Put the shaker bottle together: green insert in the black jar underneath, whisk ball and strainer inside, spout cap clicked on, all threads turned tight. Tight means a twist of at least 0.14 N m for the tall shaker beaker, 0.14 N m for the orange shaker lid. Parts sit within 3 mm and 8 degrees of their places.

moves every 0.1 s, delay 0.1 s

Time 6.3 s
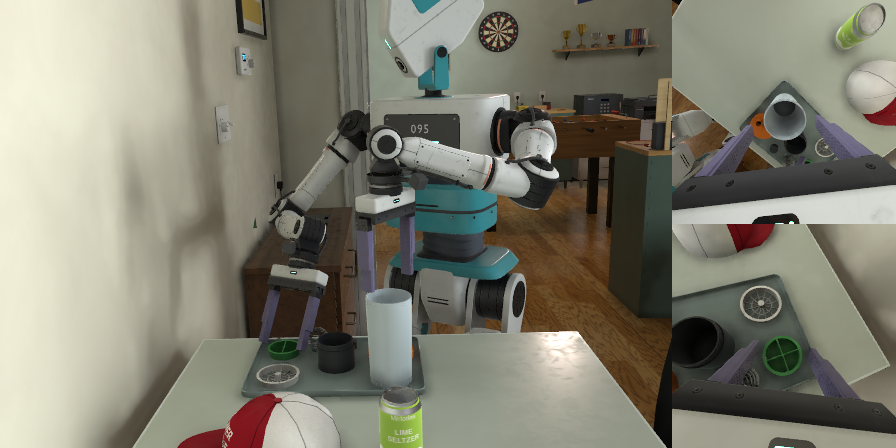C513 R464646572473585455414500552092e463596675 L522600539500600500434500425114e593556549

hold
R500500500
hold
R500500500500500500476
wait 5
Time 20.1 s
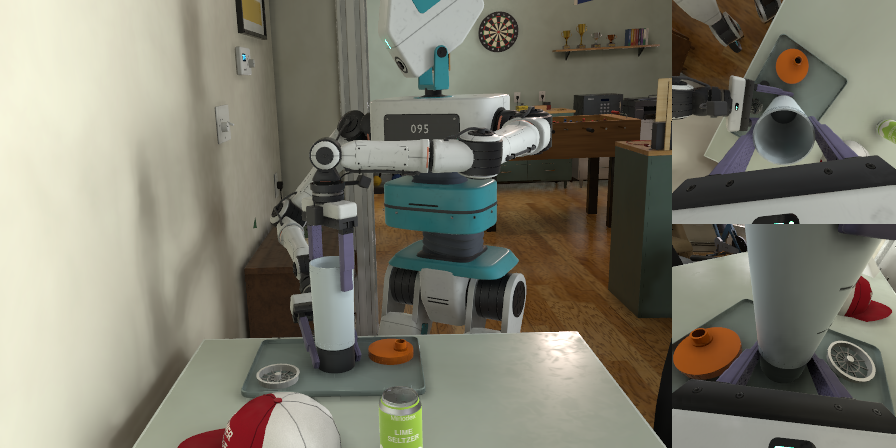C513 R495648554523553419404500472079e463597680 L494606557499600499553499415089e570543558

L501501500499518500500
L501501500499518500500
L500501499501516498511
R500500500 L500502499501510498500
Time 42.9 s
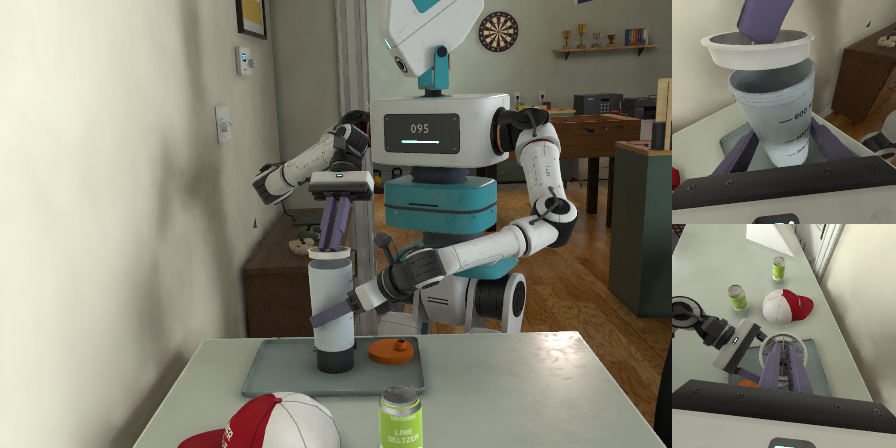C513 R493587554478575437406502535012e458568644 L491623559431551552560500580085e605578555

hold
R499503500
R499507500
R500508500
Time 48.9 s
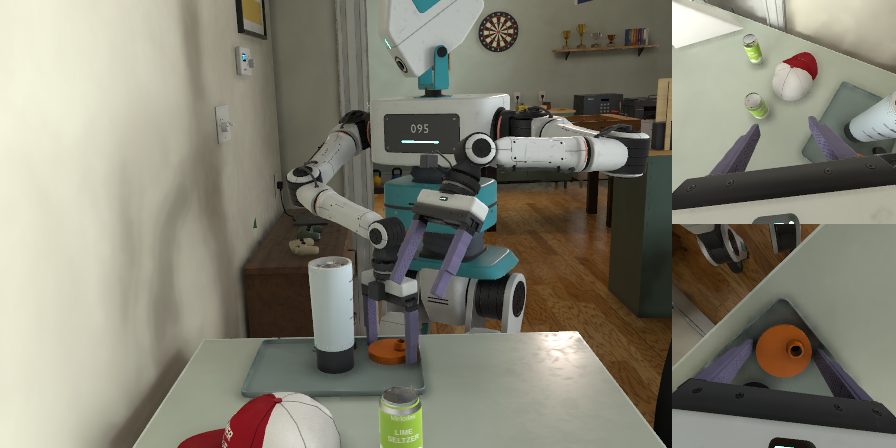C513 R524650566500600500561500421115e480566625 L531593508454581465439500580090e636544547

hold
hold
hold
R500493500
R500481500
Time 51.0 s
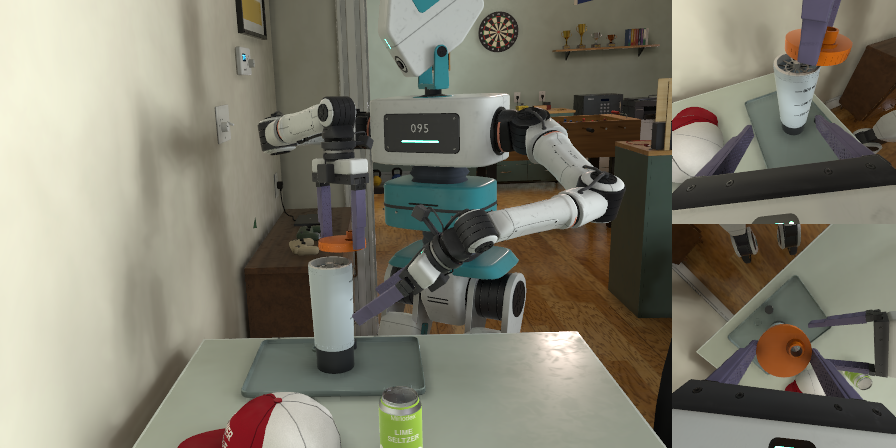C513 R499587560499600493561495421096e465535630 L511612541430559540545493589115e626565549

R489508496 L493508514500512509503
R496507499499500501500 L496504508500507505500
R500505500 L498502504499503503500
hold
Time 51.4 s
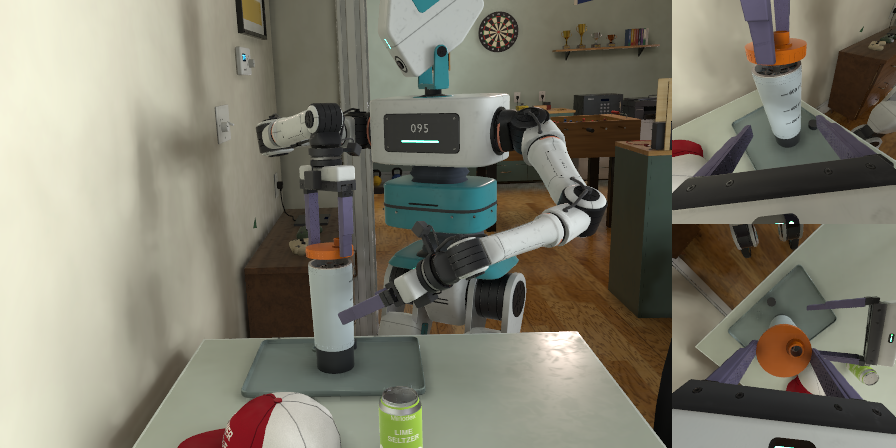C513 R494590558499600491561494421096e463536631 L508615546431550552560499580118e618572551

L500501501500500500500
L500500500
hold
L494502504
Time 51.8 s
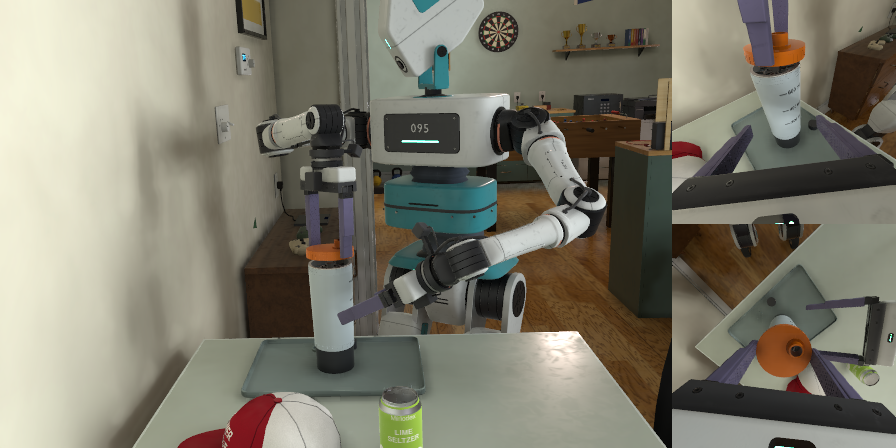C513 R494590558499600491561494421096e463536631 L508616547431550552560500580118e618573551

L484507511
L476511518
L472512521
L473511520
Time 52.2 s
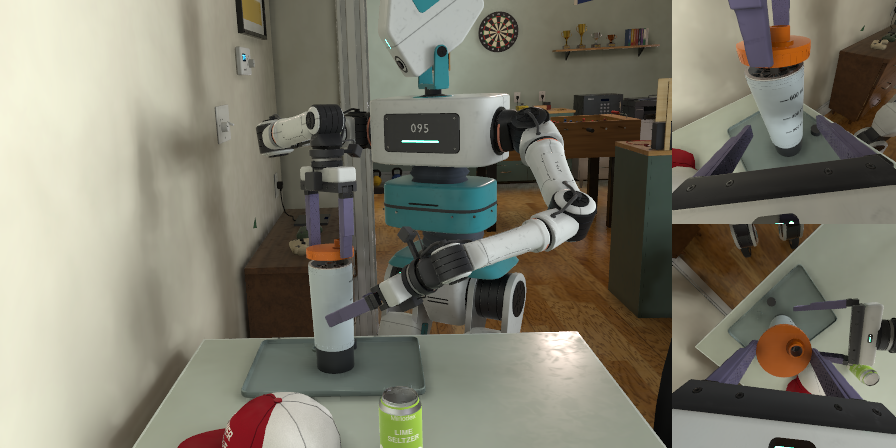C513 R494590558499600492561494421096e463536631 L500619552431550552560500580118e614574552

L478510516
L485508512
L491504507
L495502503
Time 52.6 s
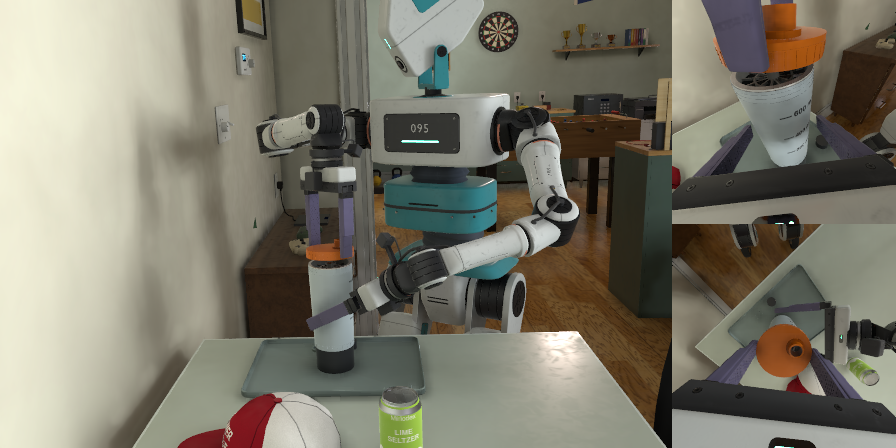C513 R494590558498600491561494421096e463536631 L492623559431550552560500580118e606577554

hold
L500500500
L500500500500500500460
L500500500500500500460
L500500500500500500460
hold
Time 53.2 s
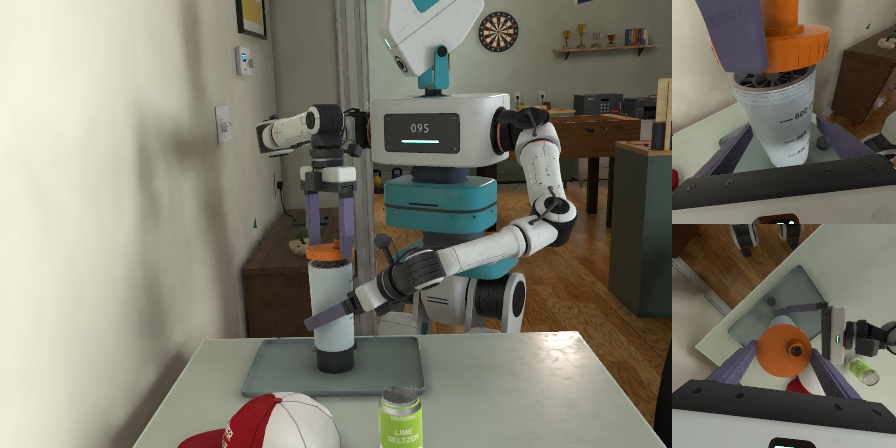C513 R494590558499600491561494421096e463536631 L491623559431550552560500580118e605577555

L500500500500500500460
L500500500500500500479
hold
hold
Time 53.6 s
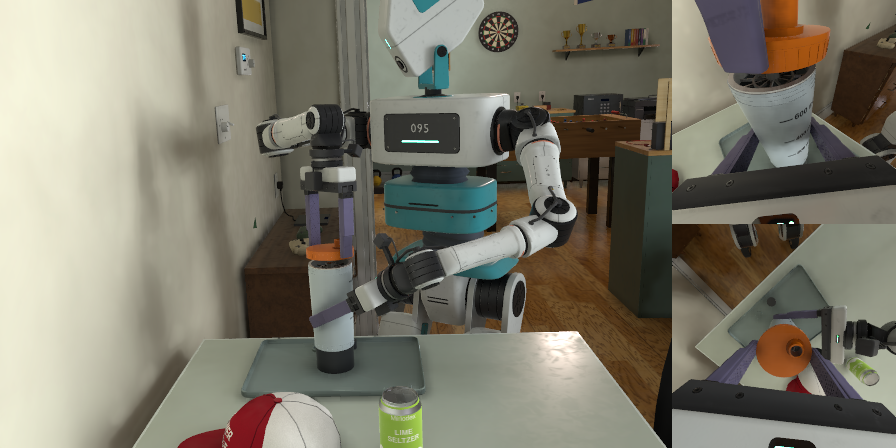C513 R494590558499600491561494421096e463536631 L491623559431550552560500580085e605577555

hold
hold
R500504500500500499500
R499507501
R499507501
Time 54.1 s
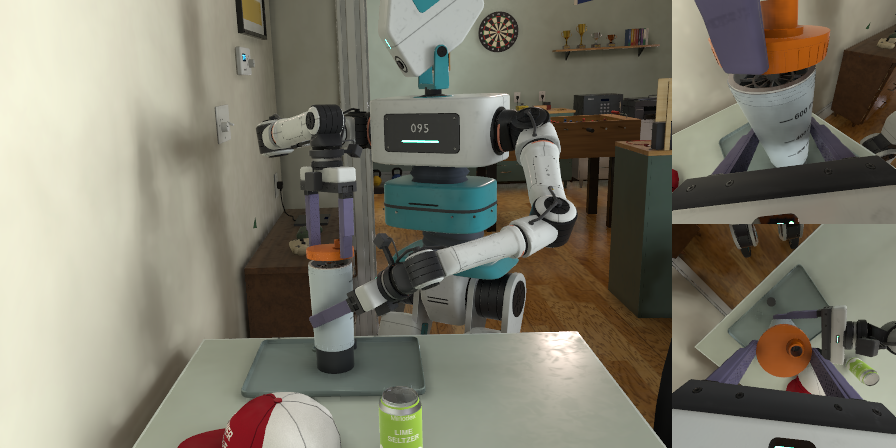C513 R494591558499600492561494421096e463537631 L491623559431550552560500580085e605577555

R500506499499500500500
R500504497
R499501495
R499501495503500499500
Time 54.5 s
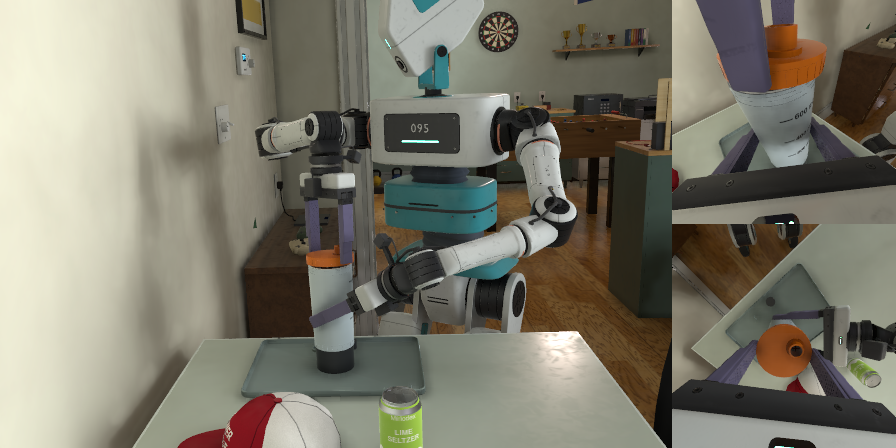C513 R494593558499600491561493421096e463538631 L491623559431550552560500580085e605577555

R500502497505500499500
R500502499505500500500
R500502500504500500500
R500503501
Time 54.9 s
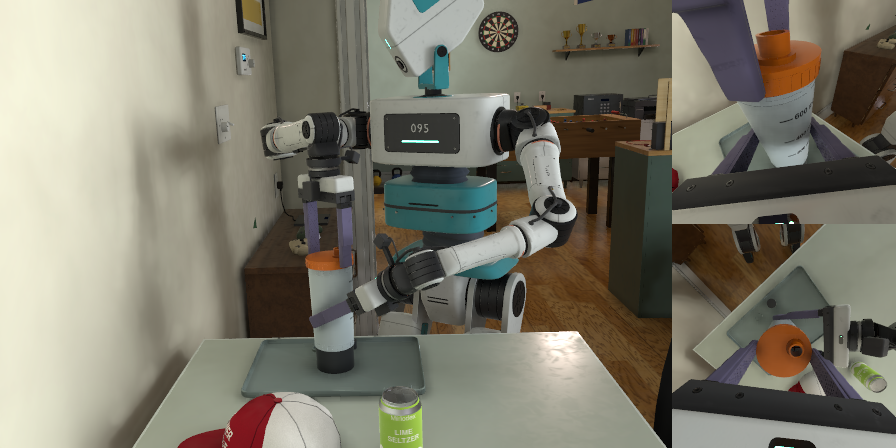C513 R494594557501600497561497421096e467538628 L491623559431550552560499580085e605577555

R500503501
R500502501500500500500
hold
hold
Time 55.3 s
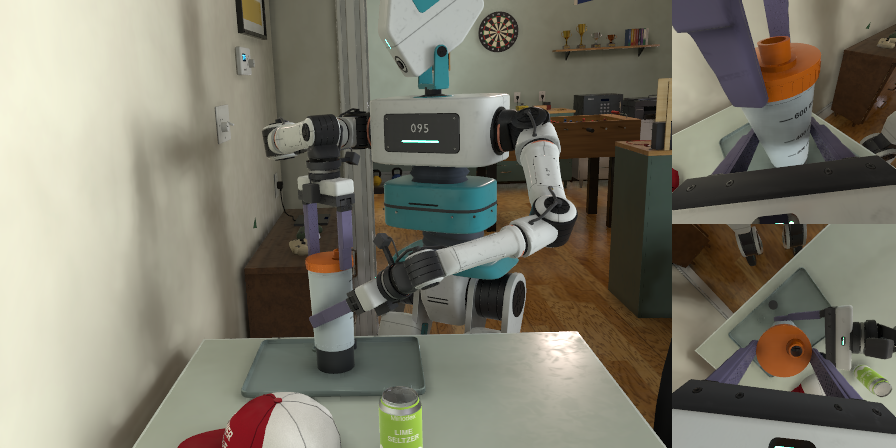C513 R494595557501600499561499421096e467538627 L491623559431550552560500580085e605577555

R500501500500522499500
R500501500500544499500
R500501500501551499500
R500501500501551499500
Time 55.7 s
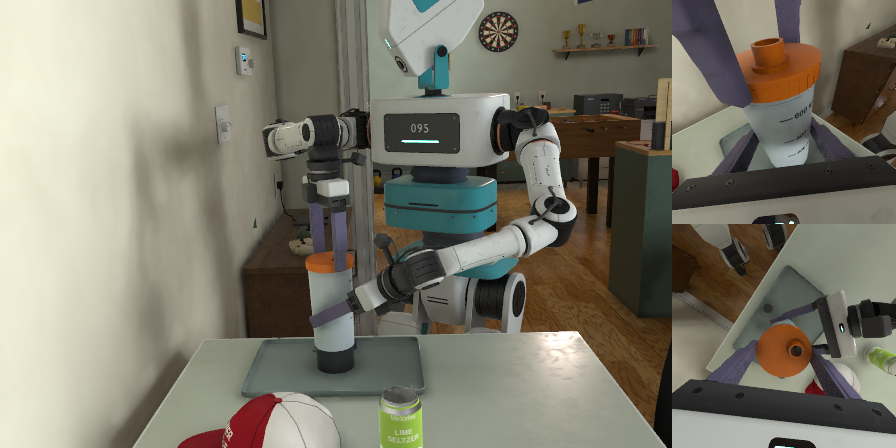C513 R494595557501600499533499405096e467538627 L491623559431550552560500580085e605577555

R500501501500551499500e499505499
R500501501500551500500
R500501500501551499500
R500501500501551499500 L500500500
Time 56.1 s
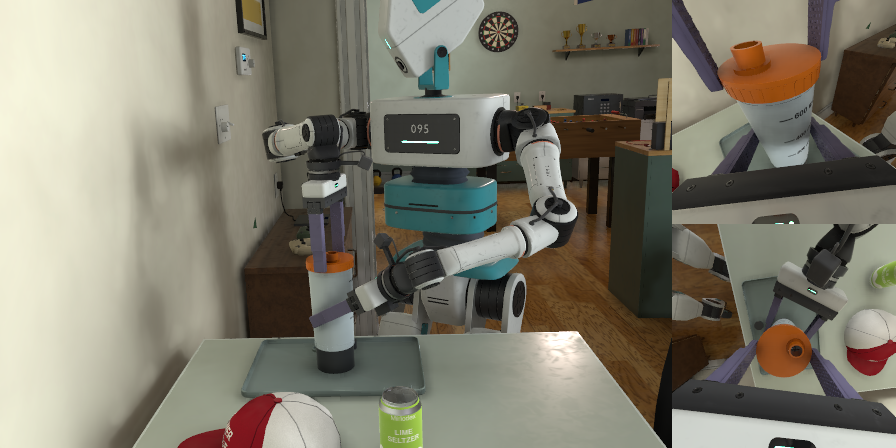C513 R494595557501600499457499410096e467539627 L491623559431550552560500580085e606578554

R500501501501551500500
R500501501501551499500
R500501500501551499500
R500501500501551499500
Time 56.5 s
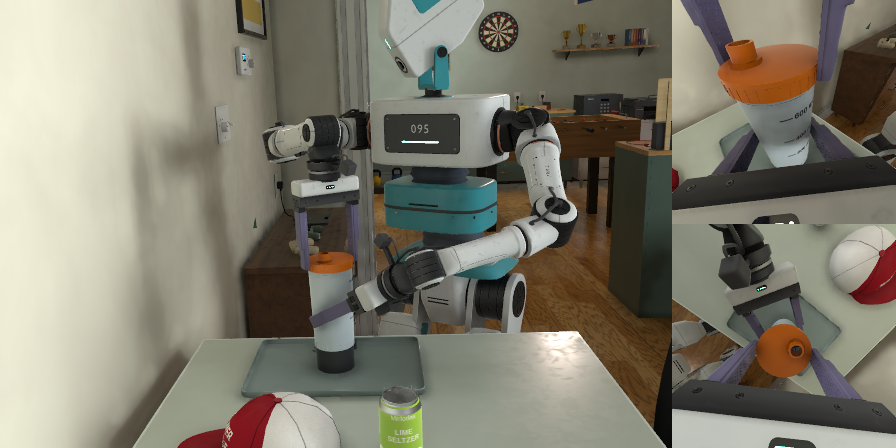C513 R494595557501600499406500466096e467540627 L491623559431550552560500580085e605578554

R501501500501552499500
R501501501500552499500
R501501500500551499500
R500501500500551499500
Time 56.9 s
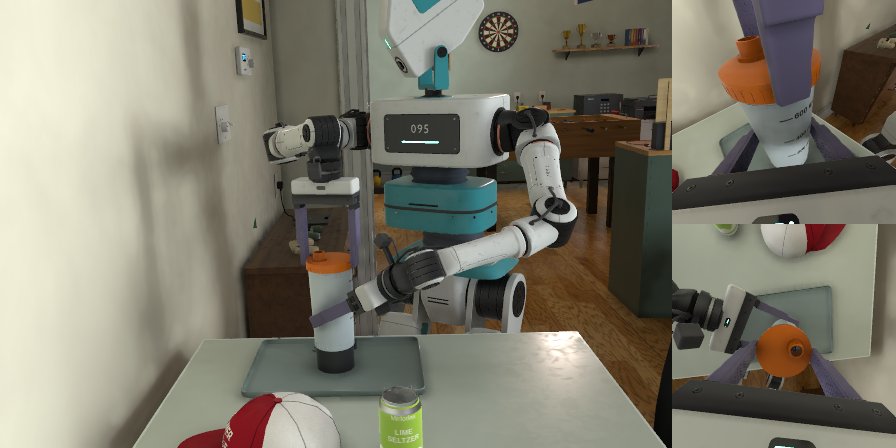C513 R494595557500600499409500543096e468540627 L491623559431550552560500580085e606578554

R500501500500551499500e501507499
R500501500500551499500
R500501500500551499500
R500501500500551499500
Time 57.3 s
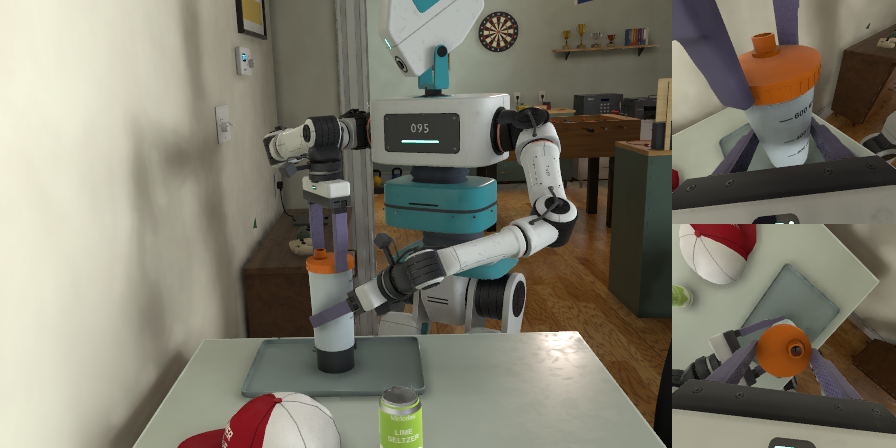C513 R494595557500600499465501594096e468542627 L491623559431550552560500580085e605577555

R500501500500551499500
R500501500500551499500
R500501500500552499500
R500501500501548500512
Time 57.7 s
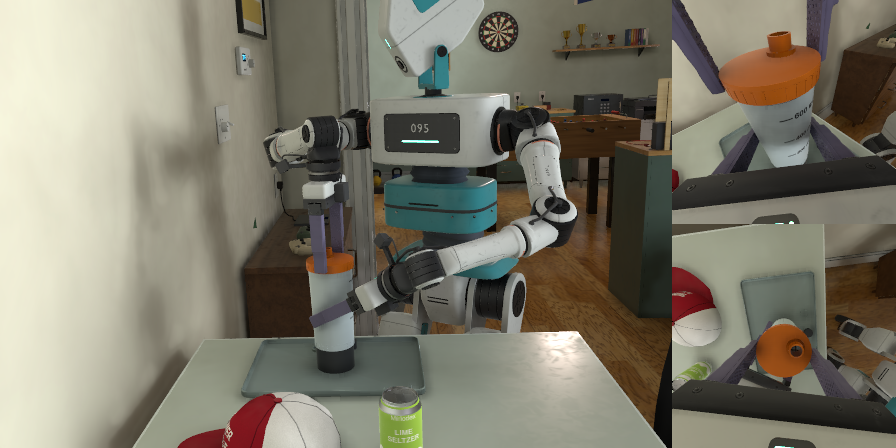C513 R494595557501600499541500591096e468543627 L491623559431550552560500580085e605577555

R500501500501529500500
R500501500500510500500
R500500500
R500499500500496500500
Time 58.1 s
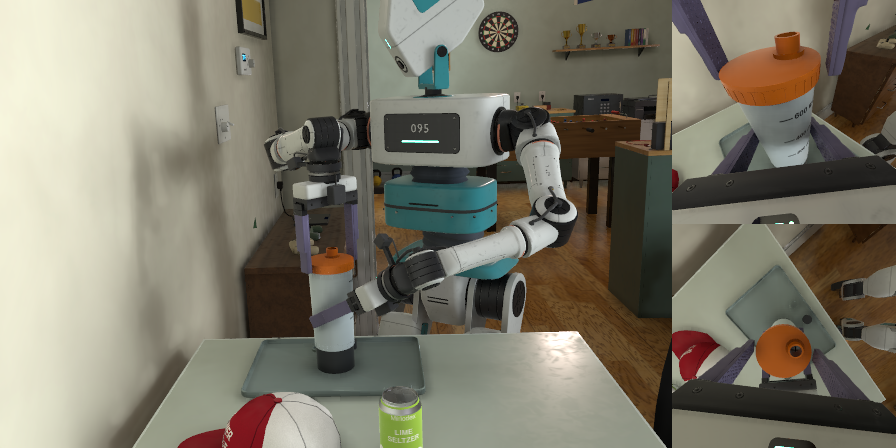C513 R494596557501600500578500563108e469544626 L491623559431550552560500580085e605578555

R500499500500477500500
R500500500500457500500
R500500500499449500500
R500500500499447500500
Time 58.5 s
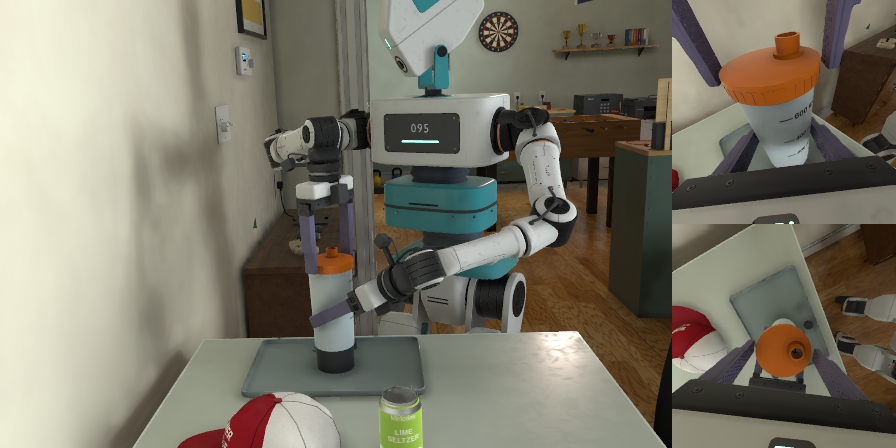C513 R494596557501600500552500585108e469543626 L491623559431550552560500580085e605577555

R500500500499446500500
R500500499500447500500
R500500500500447500500
R500500500499447500500
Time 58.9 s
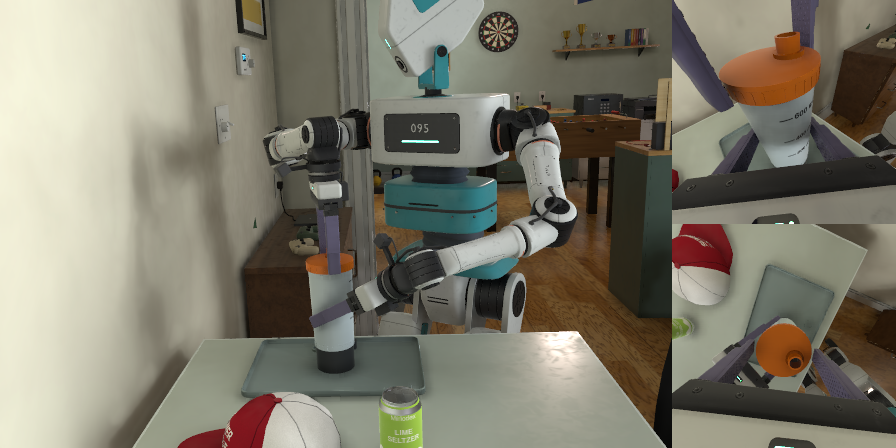C513 R494596557501600500475500597108e468542627 L491623559431550552560500580085e605577555

R499500500499447500500
R500500500499447501500
R501500500499447501500
R500500500499446500500
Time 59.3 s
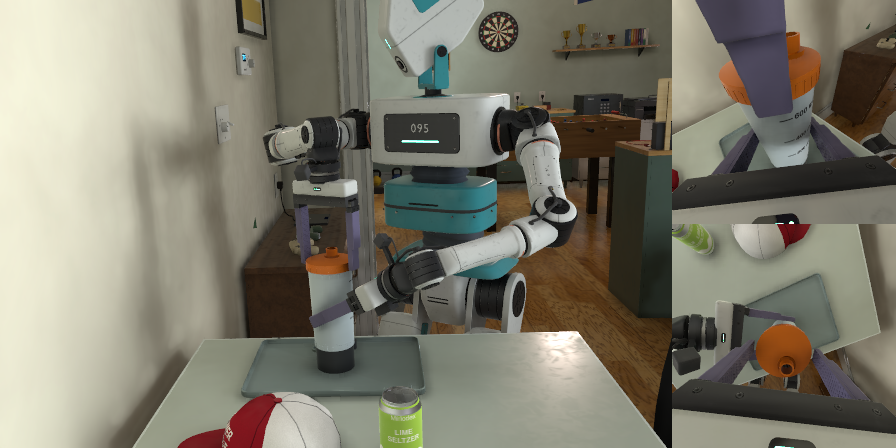C513 R494596557501600500413501548108e468541627 L491623559431550552560500580085e605577555

R499500500500446500500
R500500500500447500500
R501500500500447500500
R500500500499447500500
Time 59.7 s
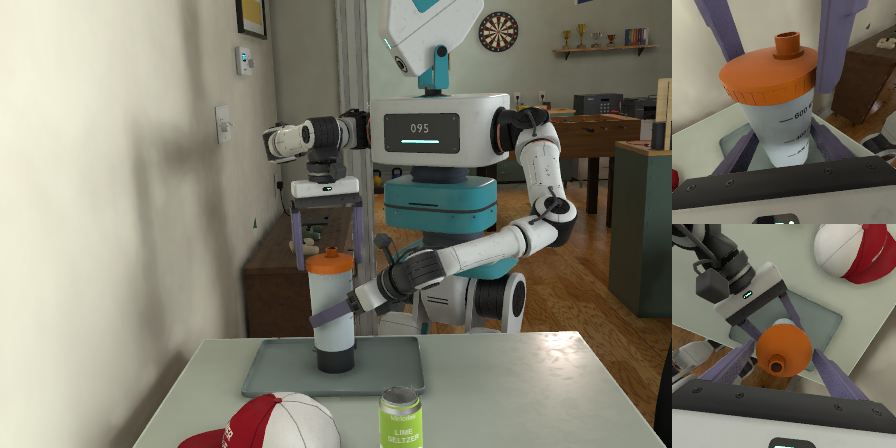C513 R494596557501600500405501470108e468540627 L491623559431550552560500580085e605577555

R500500500499447500500
R500500500500451500500
R500499500500469500500
hold
